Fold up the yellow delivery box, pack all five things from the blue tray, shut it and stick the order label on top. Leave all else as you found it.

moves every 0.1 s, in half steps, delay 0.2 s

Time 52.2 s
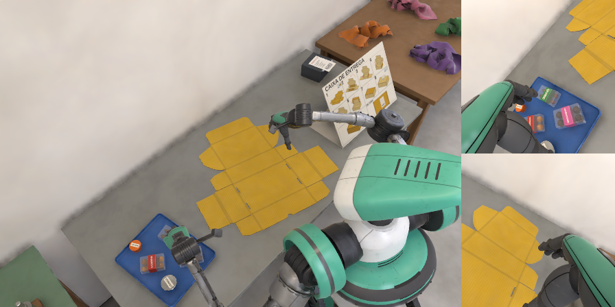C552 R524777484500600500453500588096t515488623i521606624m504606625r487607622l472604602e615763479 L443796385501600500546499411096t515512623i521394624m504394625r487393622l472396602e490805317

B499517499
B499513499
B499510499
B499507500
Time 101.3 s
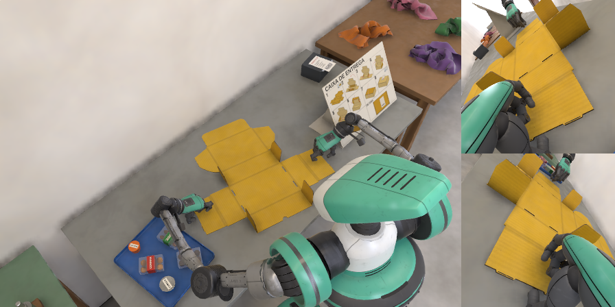C552 R572845508486599494408485464030t516516607i516578608m506544574r490540566l479539559e650799456 L446846443512599508417514446029t516484607i516422607m506457574r490460566l478461560e463801360

hold
R500500500
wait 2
R500500500
R498502499 L502502501
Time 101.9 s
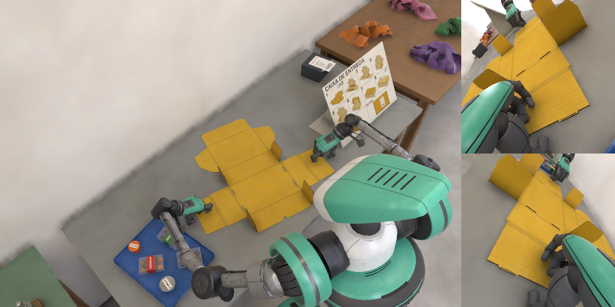C552 R572846508486599494408485464030t516516607i516578608m506544574r490540566l479539559e649799456 L446848442512599508417514446029t516484607i516422607m506457574r490460566l478461560e463801360

R494502498t501501500 L506502502
R490502494 L510502503t500499499
R488502492 L513502506
R488502492 L512502508500500500500
R487502494 L512500508
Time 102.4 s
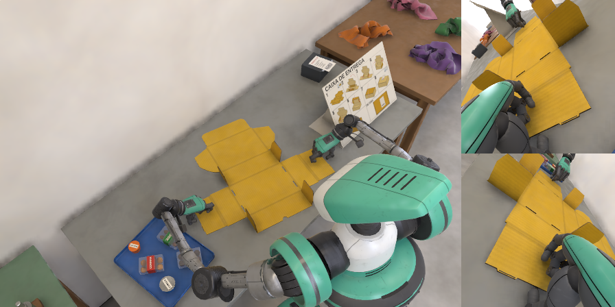C552 R571847507487599495408485464030t516516607i516578608m506544574r490540566l479539559e649800456 L447848443512599508417514445029t516484607i516422607m506457574r490460566l478461560e464801360

R488502495 L512500505t499501500
R493502496500500500500 L507502504500500500500
Rt500501499
Rt499501499
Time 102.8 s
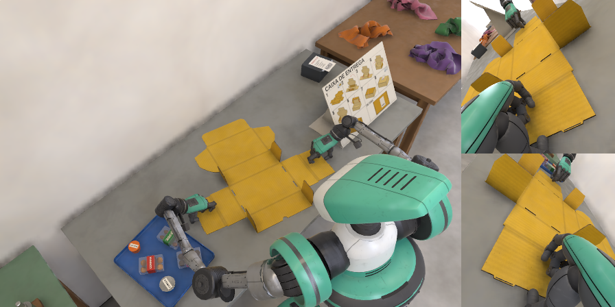C552 R569846506487599495408486464031t517515607i516578608m506544574r490540566l479539559e648800456 L449848444511599508417514445030t516485607i516422607m506457574r490460566l478461560e464802360

hold
hold
R493496496495500512500t500502499 L505496504506500490500t500498499
R491490498492500522500t500502499 L505490504511500481500
R491486498489500525500 L506486502515500476500
